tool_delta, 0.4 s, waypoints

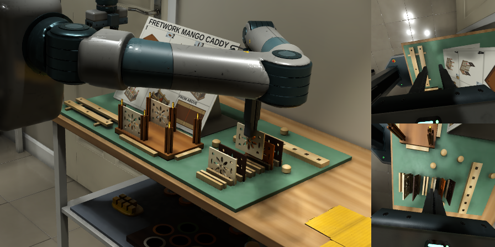R 199 632 1494, 0 100 0, 74 0 67, 3. L -225 580 1900, 0 100 0, 74 0 67, 38. Camera 747, 2 38 92, 100 -5 0

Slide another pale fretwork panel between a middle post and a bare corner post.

R646479409501500500497 L501500500500500500500
